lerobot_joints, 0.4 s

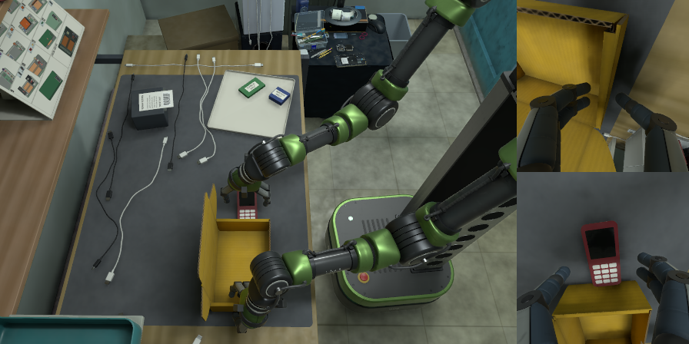R joints -29 24 78 -23 -69 -144, 614 31 861, 0 0 -100, -100 8 0, 96, tips 0 -57 146, 12 57 147, -12 56 146. L joints 11 19 84 -21 -78 -96, 658 328 856, 35 -26 -90, 8 97 -25, 35, tips 0 27 145, 12 -25 146, -12 -26 147. Torso joints 637. Base. Camera 611 546 1890, -3 -51 -86, -100 8 -1
{"right_j1.pos": -29.2, "right_j2.pos": 23.7, "right_j3.pos": 78.5, "right_j4.pos": -22.7, "right_j5.pos": -68.9, "right_j6.pos": -144.3, "right_grip.pos": 76, "right_thumb_x.pos": 0.0, "right_thumb_y.pos": -56.9, "right_thumb_z.pos": 145.5, "right_index_x.pos": 11.5, "right_index_y.pos": 56.6, "right_index_z.pos": 146.6, "right_middle_x.pos": -11.5, "right_middle_y.pos": 56.3, "right_middle_z.pos": 146.5, "left_j1.pos": 11.1, "left_j2.pos": 19.0, "left_j3.pos": 83.9, "left_j4.pos": -21.0, "left_j5.pos": -78.3, "left_j6.pos": -95.8, "left_grip.pos": 28, "left_thumb_x.pos": 0.0, "left_thumb_y.pos": 27.0, "left_thumb_z.pos": 145.1, "left_index_x.pos": 11.5, "left_index_y.pos": -25.4, "left_index_z.pos": 146.5, "left_middle_x.pos": -11.5, "left_middle_y.pos": -25.6, "left_middle_z.pos": 146.9, "t1.pos": 636.7, "forward.pos": 0.0, "left.pos": 0.0, "turn_left.pos": 0.0}

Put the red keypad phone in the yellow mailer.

{"right_j1.pos": -29.1, "right_j2.pos": 23.1, "right_j3.pos": 72.7, "right_j4.pos": -22.9, "right_j5.pos": -62.4, "right_j6.pos": -142.4, "right_grip.pos": 64, "right_thumb_x.pos": 0.0, "right_thumb_y.pos": -48.5, "right_thumb_z.pos": 145.5, "right_index_x.pos": 11.5, "right_index_y.pos": 48.2, "right_index_z.pos": 146.5, "right_middle_x.pos": -11.5, "right_middle_y.pos": 46.6, "right_middle_z.pos": 146.4, "left_j1.pos": 11.1, "left_j2.pos": 19.0, "left_j3.pos": 83.9, "left_j4.pos": -21.0, "left_j5.pos": -78.3, "left_j6.pos": -95.8, "left_grip.pos": 17, "left_thumb_x.pos": 0.0, "left_thumb_y.pos": 20.3, "left_thumb_z.pos": 145.1, "left_index_x.pos": 11.5, "left_index_y.pos": -17.2, "left_index_z.pos": 146.4, "left_middle_x.pos": -11.5, "left_middle_y.pos": -15.7, "left_middle_z.pos": 146.9, "t1.pos": 636.7, "forward.pos": -0.1, "left.pos": 0.0, "turn_left.pos": 0.0}
